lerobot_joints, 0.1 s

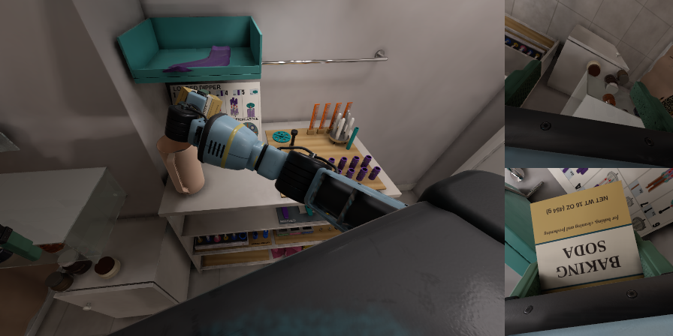R joints 73 1 -57 63 -17 -75 4, 718 -94 321, 89 -34 -29, -10 48 -87, 87. L joints 83 70 -67 119 -90 101 -131, 368 348 280, 0 0 -100, 0 100 0, 110. Torso joints 515. Base. Camera 91 -30 642, 65 -26 -71, -37 -93 0
{"right_j1.pos": 72.5, "right_j2.pos": 1.3, "right_j3.pos": -56.7, "right_j4.pos": 62.5, "right_j5.pos": -16.6, "right_j6.pos": -75.4, "right_j7.pos": 4.5, "right_grip.pos": 80, "left_j1.pos": 83.0, "left_j2.pos": 69.8, "left_j3.pos": -66.5, "left_j4.pos": 119.4, "left_j5.pos": -89.9, "left_j6.pos": 100.6, "left_j7.pos": -131.4, "left_grip.pos": 100, "t1.pos": 515.1, "forward.pos": 0.0, "left.pos": 0.0, "turn_left.pos": 0.0}

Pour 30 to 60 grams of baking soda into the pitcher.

{"right_j1.pos": 73.1, "right_j2.pos": 0.5, "right_j3.pos": -61.1, "right_j4.pos": 60.5, "right_j5.pos": -21.5, "right_j6.pos": -75.9, "right_j7.pos": 2.8, "right_grip.pos": 77, "left_j1.pos": 83.0, "left_j2.pos": 69.8, "left_j3.pos": -66.5, "left_j4.pos": 119.4, "left_j5.pos": -89.9, "left_j6.pos": 100.6, "left_j7.pos": -131.4, "left_grip.pos": 100, "t1.pos": 515.2, "forward.pos": 0.0, "left.pos": 0.0, "turn_left.pos": 0.0}
